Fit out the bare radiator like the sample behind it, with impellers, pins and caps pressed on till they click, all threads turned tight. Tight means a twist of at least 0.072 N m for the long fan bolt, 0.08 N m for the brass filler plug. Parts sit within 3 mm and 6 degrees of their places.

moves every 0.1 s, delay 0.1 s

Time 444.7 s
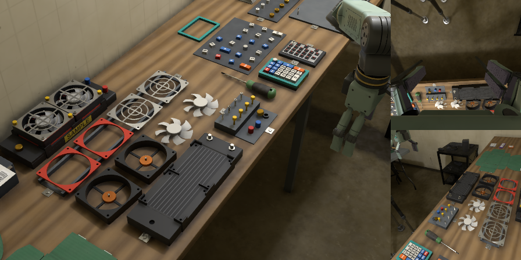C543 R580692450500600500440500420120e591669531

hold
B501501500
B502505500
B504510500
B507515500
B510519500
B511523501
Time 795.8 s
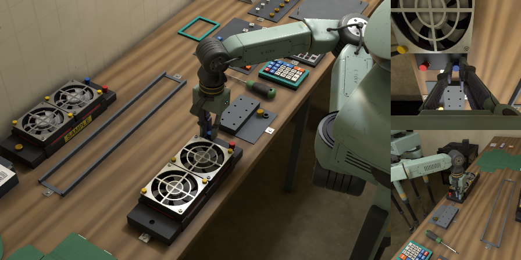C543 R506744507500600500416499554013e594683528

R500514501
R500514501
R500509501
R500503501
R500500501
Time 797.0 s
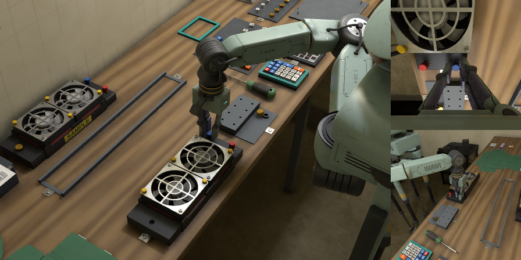C543 R506744507500600500416500554024e594683528

R500494499
R500487500
R502481502500502500500
R505478505500507500503
R514484511500518500500
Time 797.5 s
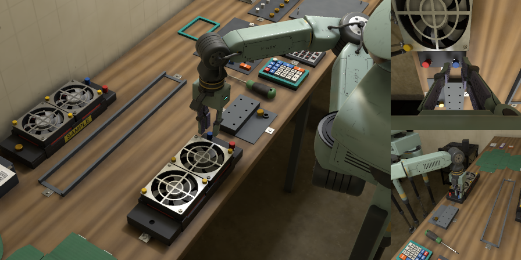C543 R506738508500600500417500556024e595680526

R524492518500529500500
R531497524500537500500e535504490
R534499528500543500500e537509489
R536501529500545500500e536504485
R536501528500544500500e534494480
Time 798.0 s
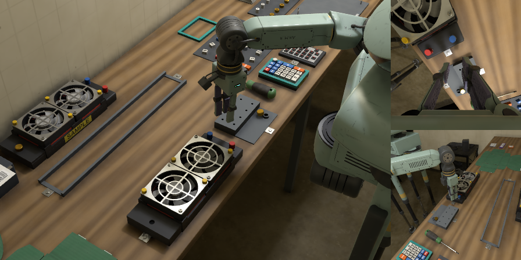C543 R521735519500600500465500594027e613680520

R535500528500544500500
R536500529500545499500e529500482
R535501528500543499500e525509486
R532504526500540500500e522507486
R524513520500531500500e516503489
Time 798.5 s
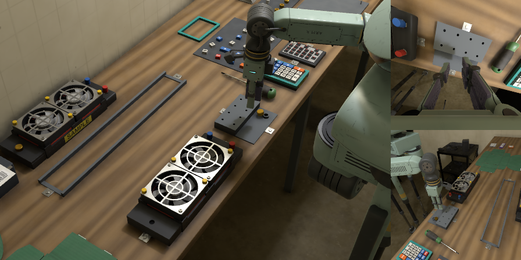C543 R539735533500600500542501591027e628681510

R516522513501521499500e511505494
R508526506501510499500e505508499
R502523502
R500514500
R499507500
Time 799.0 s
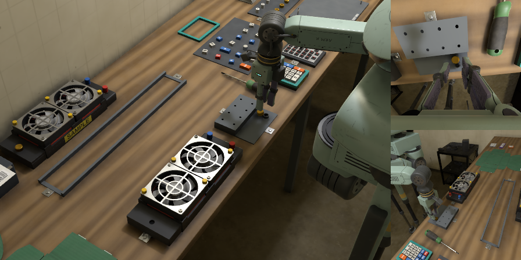C543 R545746538500600500565500576027e631684509

hold
hold
hold
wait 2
R501505499500498500500
R501510498500497500500
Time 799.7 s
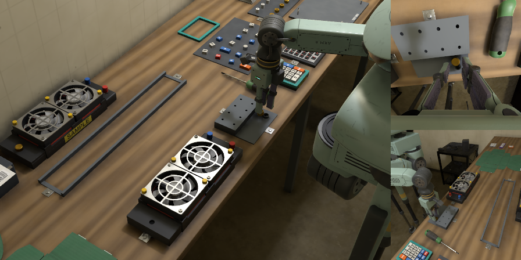C543 R545747538500600500563500577027e631685510

R500511498
R500510499
R500506500
R500503501
hold
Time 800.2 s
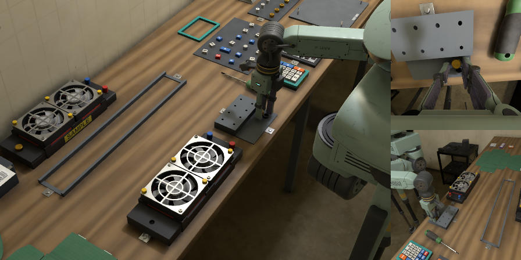C543 R545751538500600500562500578027e631687510

R500500500500500500483
hold
hold
hold
hold
hold
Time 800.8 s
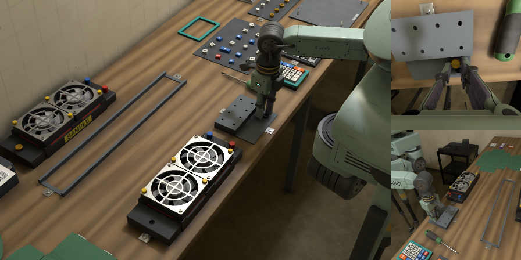C543 R545751538500600500562500578020e631687510

hold
hold
hold
hold
R501492500500499501500
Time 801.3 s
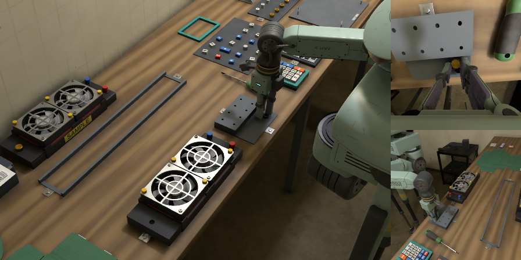C543 R545751538500600500562500578019e631687510

R502485500501497504500
R505487499505492509500
R509494498508488514500
R511498497509486516500
R510498498509486515500
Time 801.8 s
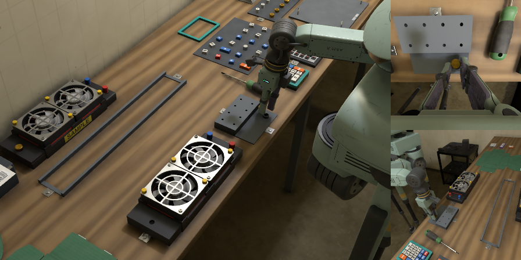C543 R548747537485599507551501586019e644694499

R507500499507490511500
R505503499505494507500
R503503499502497503500
hold
hold
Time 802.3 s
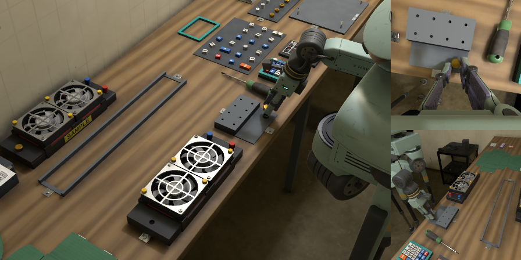C543 R551747536469594513539500592019e651703491

R499500500500500500500
hold
R500500500
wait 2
R500503499499500500500
R500506499
R500507499
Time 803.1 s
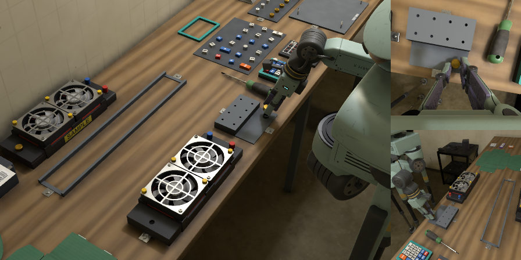C543 R551748536469594513539500592019e651703491

R500506500
R500505500
R500504500
R500503500
R501502500
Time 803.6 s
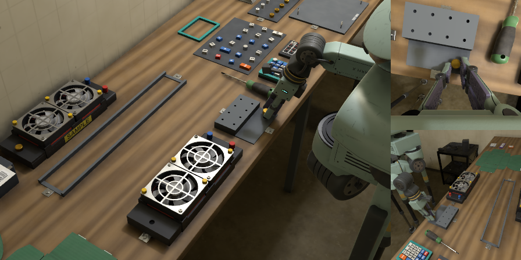C543 R550751536469594513539501592019e651704491

R500503500
hold
R500503500499500500500
hold
hold
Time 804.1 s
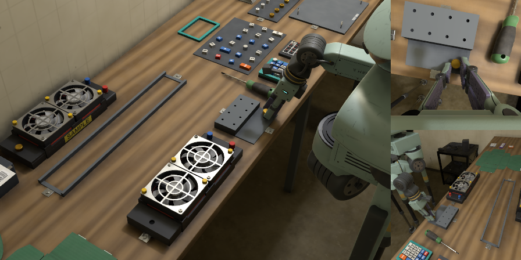C543 R551751536468594513539501592019e651705491

R500500500499500497500
R499498500498500495500
R499497500497500494500
R499497500497500493500
hold
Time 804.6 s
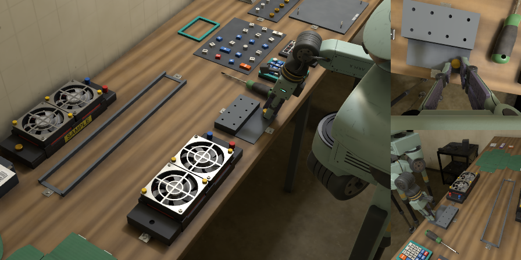C543 R550750536475596510539501592019e648700495

R499501500500500498500
R500502500
R500502500
R500502500
R500502500
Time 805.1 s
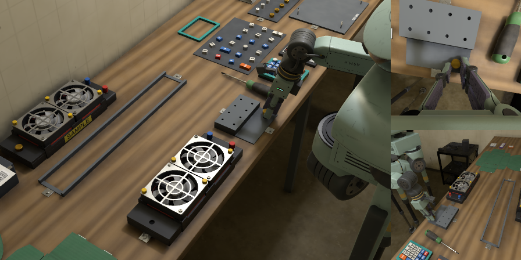C543 R550750536478597509539500592019e647699496

R500502500
hold
hold
hold
R500500500500500500510
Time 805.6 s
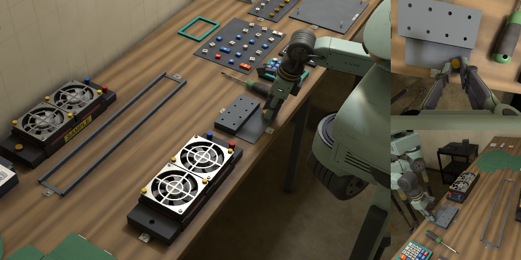C543 R550751536478597509539500592019e647699496

hold
hold
hold
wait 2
R500499500
R500494500
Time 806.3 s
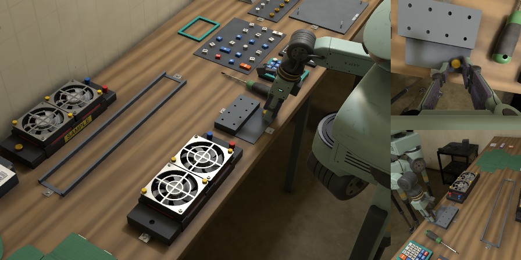C543 R550751536478597509539500592029e647699496

R500488500500498500500
R500485500501491498500
R499488501503482497500
R498493501505470495500
R499498501507459493500
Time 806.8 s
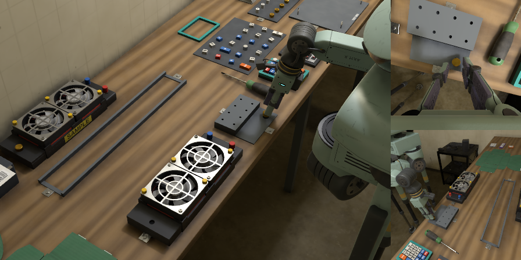C543 R550745536479598508521497598029e645697498

R499500501507454493500
R498500501507452493500
R498500500507451493500
R498500500506452493500
R499500500504452494500
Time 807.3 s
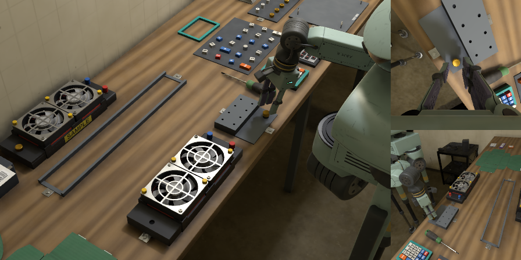C543 R549745537486599506447487584029e642700503

R499500501504451494500
R499501501503452494500
R498501501503452494500
R498500501502450495500
R498500500502450495500e494491505
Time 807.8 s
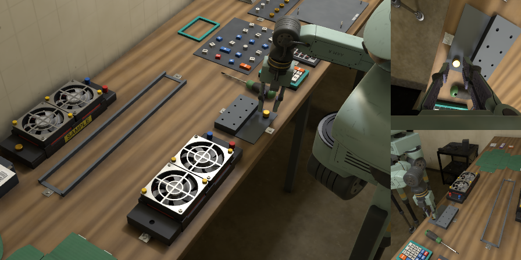C543 R549745537493600503400493503029e637703509

R499500500501452495500e494486504
R499500500500455496500
R499500501499464497500
R499500501500473498500
R500501500500486499500
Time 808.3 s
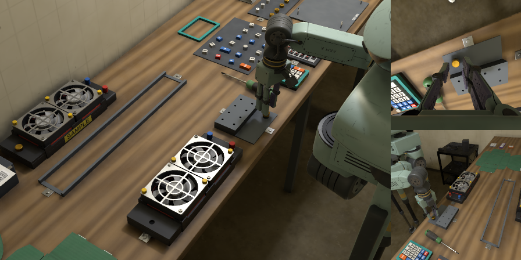C543 R548745537499600500426499433029e633701512

R500502500
R500502500
hold
hold
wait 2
R500504500500492500500
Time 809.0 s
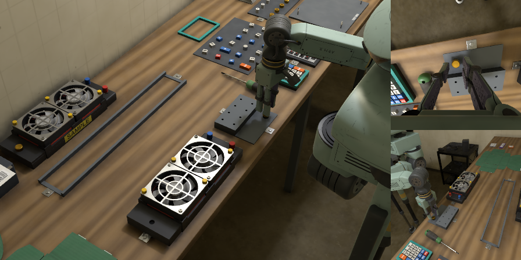C543 R548746537500600500432500427029e633702512

R499507500500485500500
R499510500500486500500
R500511500500492500500
R500508500
R500503500
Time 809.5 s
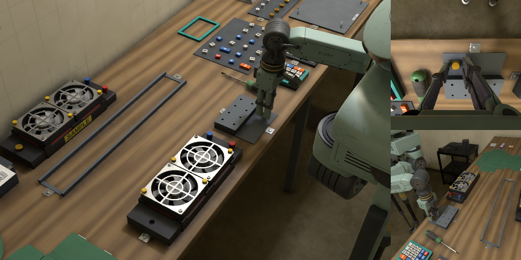C543 R548750537500600500446500416029e633705512

hold
R500500500500500500480
hold
hold
hold
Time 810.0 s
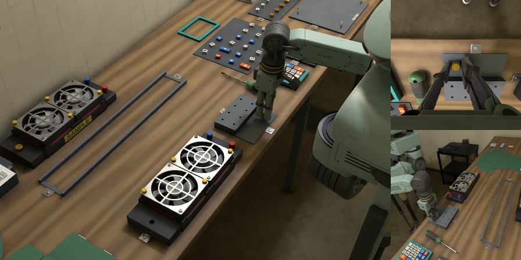C543 R548750537500600500446500416019e633705512

hold
hold
hold
hold
hold
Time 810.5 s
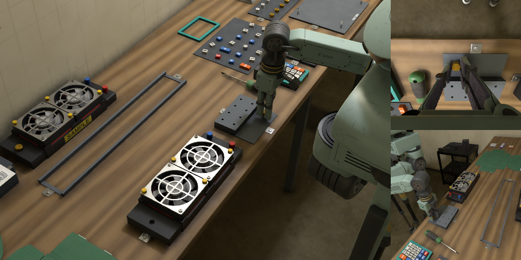C543 R548750537500600500446500416018e633705512

hold
R500495500
R500489500
R500481500
R499474498e497482500
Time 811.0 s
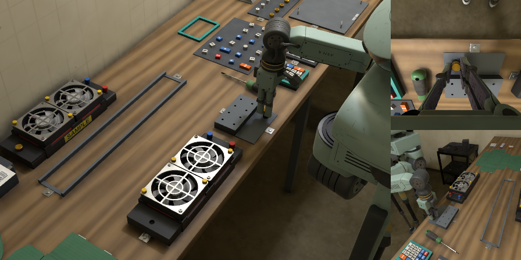C543 R548746537500600500446500416018e633703512

R494466491500497500500e494465498
R486463482500493499500e492460499
R477476470500489500500
R469491461500486500500
R466499456500485500500
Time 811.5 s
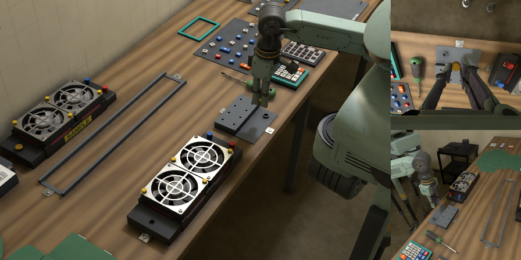C543 R539733526500600501458501409018e627689514

R465500454499484500500
R466501455499484500500e466491518
R466501456499484500500e462489517
R465500455499484501500e456494518
R464500454499484501500e449500519
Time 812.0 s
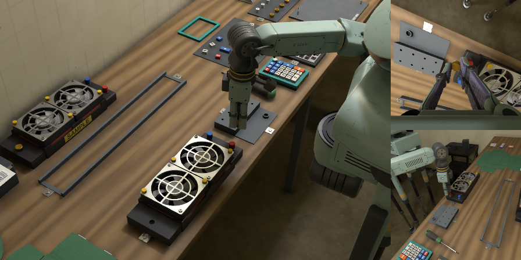C543 R523733504501600501483501401018e612685522

R465500455499484501500
R465501455500484500500
R465500455500484500500
R465500455499484500500
R466500456499484501500e442490497
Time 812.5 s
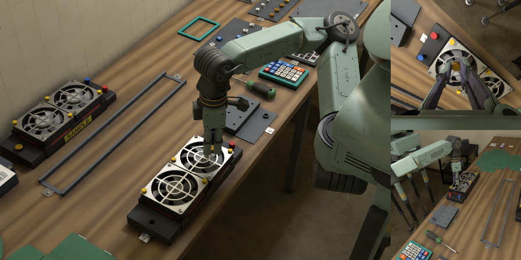C543 R502733478501600501516500401018e576681529

R466500456499484501500e440497495
R465500455500483501500e436501491
R465501456500484501500
R466500457500485501500
R466499455499484501500
